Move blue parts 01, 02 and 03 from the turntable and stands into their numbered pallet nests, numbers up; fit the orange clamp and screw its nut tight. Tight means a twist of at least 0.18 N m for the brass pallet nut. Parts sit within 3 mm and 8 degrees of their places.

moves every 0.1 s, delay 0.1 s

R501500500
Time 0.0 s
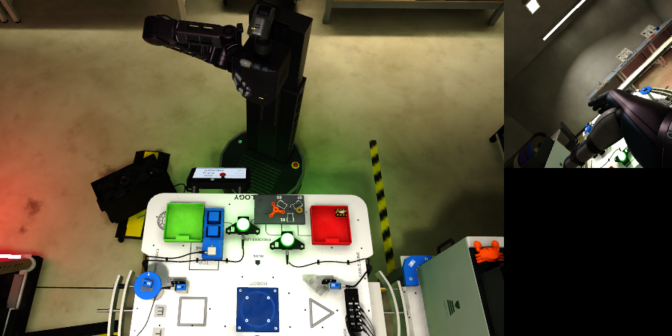C563 R505742451582505443443499418081t513490603i518589604m503590605r489590602l476588586e420751512

R501499500
R502495500e500495500
R502490499e500489500
R502485499e500484500
R502480500e500481500
R501475500e500478501
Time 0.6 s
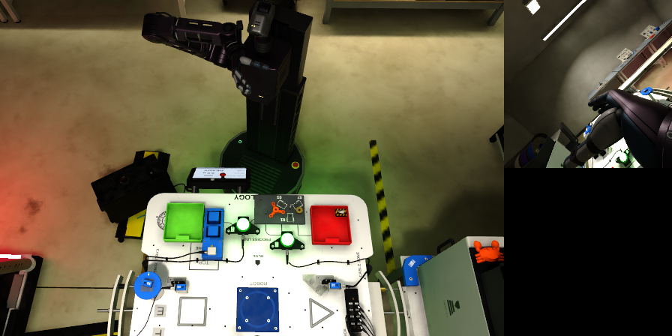C563 R505738451582505443443499418081t513490603i518589604m503590605r489590602l476588586e420747512

R501473500e500477501
R501474500e500477501
R502477500e500477500
R502478499e500477500
R501479499e500478500
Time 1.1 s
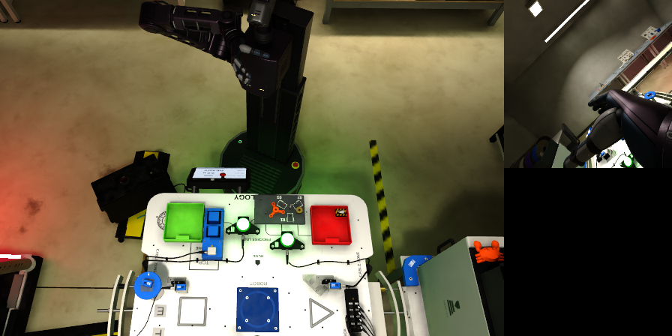C563 R505725451582505443443499418081t513490603i518589604m503590605r489590602l476588586e420736512

R501477499e499478501
R501477500e500478501
R502478500e500479500
R502479500e500479500
R502478500e500479500
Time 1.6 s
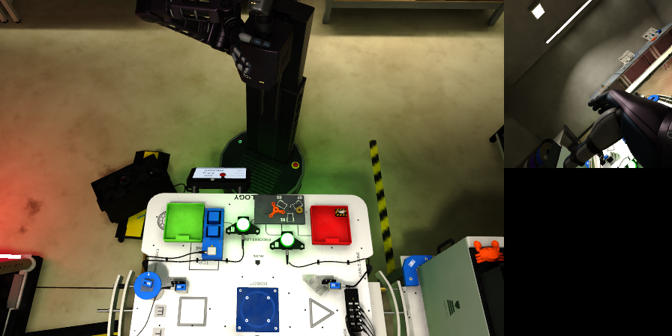C563 R505714451582505443443499418081t513490603i518589604m503590605r489590602l476588586e420724513

R501479500e499479500
R501478500e499478500
R501478499e499477500
R502478499e500477500
R502477499e500477500
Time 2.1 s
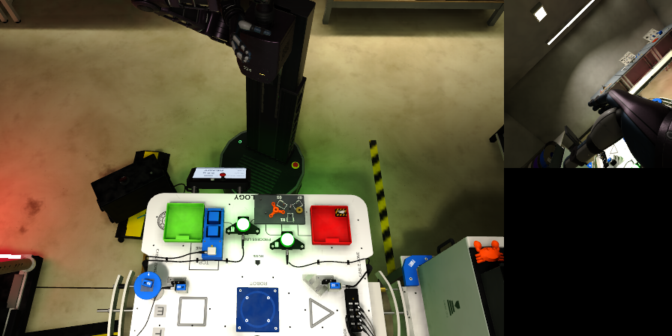C563 R505703451582505443443499418081t513490603i518589604m503590605r489590602l476588586e420713512

R502477500e500477501
R502478500e500478501
R501479500e499479500
R501478500e499479500
R501479499e499478500
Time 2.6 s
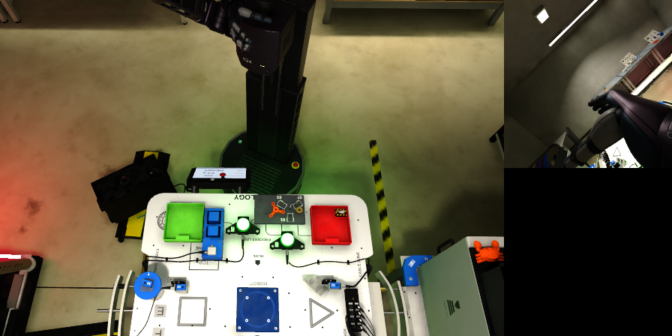C563 R505693451582505443443499418081t513490603i518589604m503590605r489590602l476588586e420702512

R502482499e499478500
R502487500e499482499
R502492500e499490499
hold
hold
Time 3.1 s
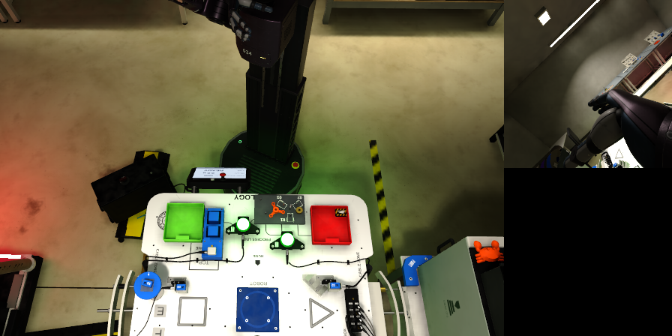C563 R505684451582505443443499418081t513490603i518589604m503590605r489590602l476588586e420692512

hold
B501500504
B504500512
B508500522
B512501531
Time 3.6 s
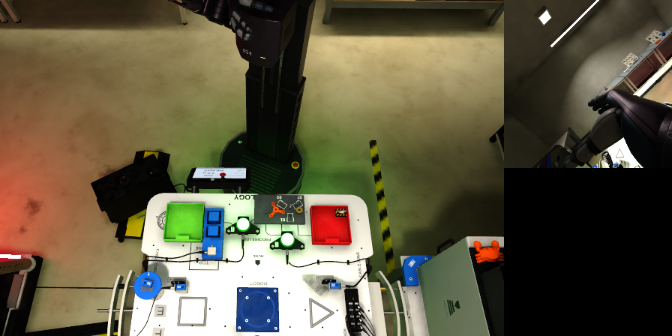C563 R506683451583505444444499417081t513490603i518589604m503590605r489590602l476588586e420692510

B515501540
B518502550
B520502558
B523502565
B525502570
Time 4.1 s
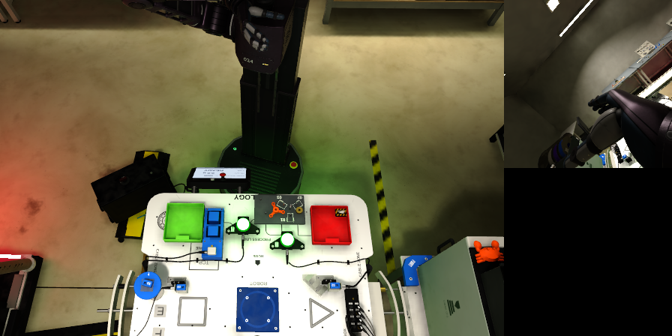C563 R515683442591505458458499409081t513490603i518589604m503590605r489590602l476588586e421692487

B527503575
B528503579
B530503582
B530504583
B530504583
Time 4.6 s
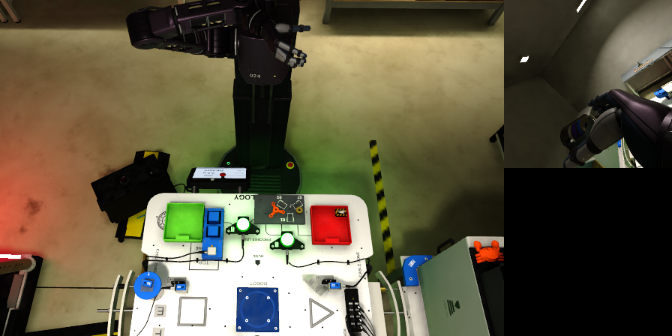C563 R535683431599505485485499401081t513490603i518589604m503590605r489590602l476588586e433692448

B529503582
B528503579
B527503577
B525503570
B523502564
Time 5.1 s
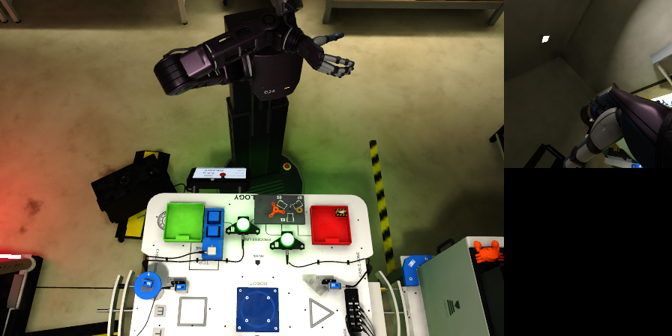C563 R560683425599505515515499401081t513490603i518589604m503590605r489590602l476588586e456692412

B521502558
B518501550
B515501542
B511501532
B508501523
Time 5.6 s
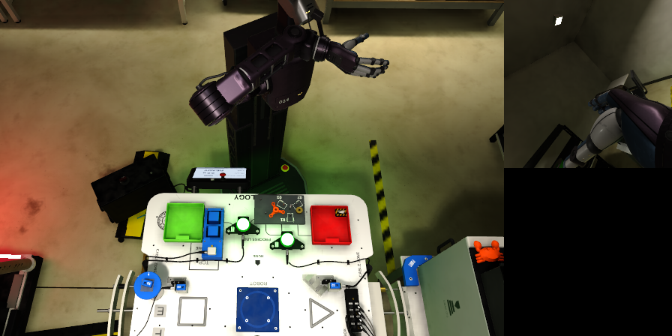C563 R577684425594505534534499406081t513490603i518589604m503590605r489590602l476588586e478692392

B505500513
hold
hold
hold
hold
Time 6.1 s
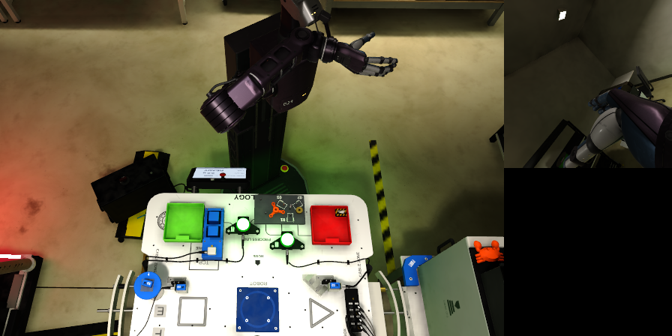C563 R580683426592505539539499408081t513490603i518589604m503590605r489590602l476588586e483692388

hold
hold
hold
hold
hold
